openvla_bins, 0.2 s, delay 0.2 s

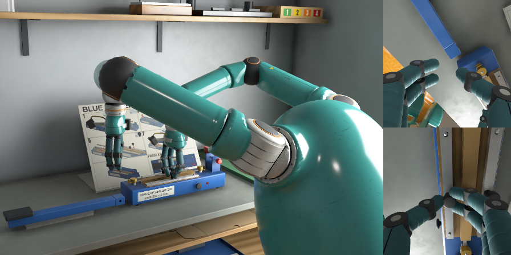R -59 144 1451, -4 96 27, -53 -25 81, 6, tips 0 -12 144, 12 11 146, -12 12 146. L -218 103 1323, -2 97 24, 7 -24 97, 23, tips 0 21 145, 12 -19 147, -12 -19 147. Base. Camera 578, 2 -97 -24

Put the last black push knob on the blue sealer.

128 131 129 128 128 128 0 128 128 128 128 128 128 128 128 128 128 128 128 128 128 128 46 128 128 128 128 128 128 128 128 128 128 128 128
